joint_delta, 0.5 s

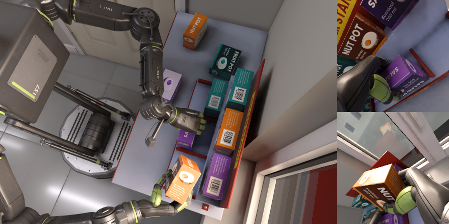R joints 37 45 -28 96 78 -37 73, 603 -170 257, 23 96 -16, 94 -26 -23, 51, tips 15 13 124, 21 79 125, 4 80 125, -12 80 122, -28 81 109. L joints 75 14 -85 83 35 -86 66, 576 32 105, 2 22 -98, -100 1 -1, 50, tips 16 -13 124, 21 -78 125, 4 -78 125, -13 -79 121, -27 -78 109. Torso joints 430. Base. Camera 634 -223 1030, -15 30 -94, 95 31 -6

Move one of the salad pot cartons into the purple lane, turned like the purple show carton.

R640450354551246291561485t500515498i500493499m499497499r500498499l500499500 L545659543668566452470485t500486498i500508499m500506499r500500500l500501500 B500500500
